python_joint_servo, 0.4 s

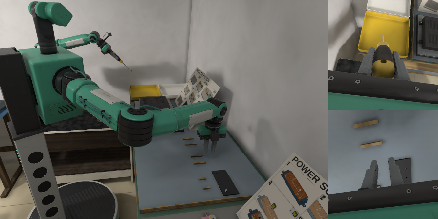R joints 79 89 -86 91 -90 83 -57, 470 -658 102, 1 0 -100, 86 -51 0, 21. L joints 86 79 -71 117 -91 59 9, 588 358 301, 62 -35 -70, -51 -86 -1, 33. Torso joints 649. Base. Camera -192 -1115 684, 58 68 -45, 77 -64 3
right.servo_j([1.378, 1.551, -1.495, 1.581, -1.574, 1.445, -1.003])
right.gripper.move(0.021)
left.servo_j([1.499, 1.386, -1.240, 2.047, -1.590, 1.023, 0.155])
left.gripper.move(0.033)
torso.move(0.649)
base.move(0.000, 0.000, 0.000)

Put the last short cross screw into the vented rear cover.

right.servo_j([1.331, 1.609, -1.472, 1.339, -1.534, 1.435, -1.315])
left.gripper.move(0.000)
